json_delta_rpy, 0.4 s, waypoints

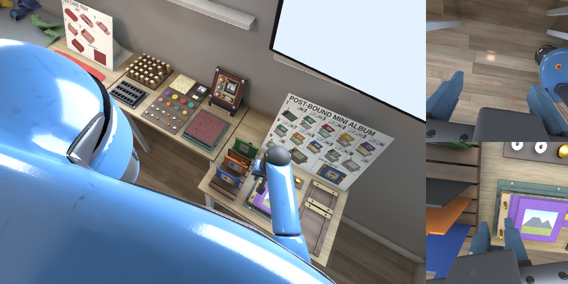R 412 18 136, 2 5 -100, 30 -95 -4, 23. L 258 698 200, 0 0 -100, 0 -100 0, 94. Base. Camera 85 35 938, 40 25 -88, 54 -84 0

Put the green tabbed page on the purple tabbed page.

{"right": {"position": {"x": 36.3, "y": 20.6, "z": 41.3}, "rotation": {"roll": 2.6, "pitch": -4.4, "yaw": 24.2}}, "left": {"position": {"x": -0.1, "y": -0.1, "z": 0.1}}, "base": {"forward": 0.1, "left": 0.0, "turn_left": 0.0}}
